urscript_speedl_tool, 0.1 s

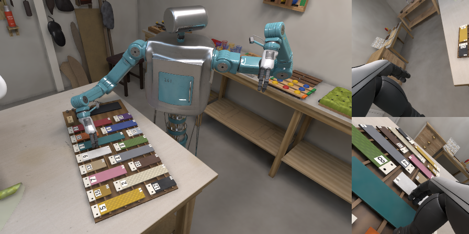R -394 900 981, 0 100 0, 48 0 -88, 64, tips 15 8 125, 21 87 125, 4 87 125. L 397 487 951, 0 100 0, 22 0 98, 96, tips 15 12 123, 21 -106 124, 4 -106 125. Base. Camera 937, 3 59 81, 100 -5 0

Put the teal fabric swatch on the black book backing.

speedl(in_tool([-0.003, 0.004, 0.048, 0.00, 0.00, 0.00]), a=5) # right
rq_move(83) # right
set_thumb([0.000, 0.000, 0.000]) # right
set_index([0.000, 0.000, 0.000]) # right
set_middle([0.000, 0.000, 0.000]) # right
speedl(in_tool([0.000, 0.000, 0.000, 0.00, 0.00, 0.00]), a=5) # left
rq_move(0) # left
set_thumb([0.000, 0.000, 0.000]) # left
set_index([0.000, 0.000, 0.000]) # left
set_middle([0.000, 0.000, 0.000]) # left
set_base([0.000, 0.000, 0.00])
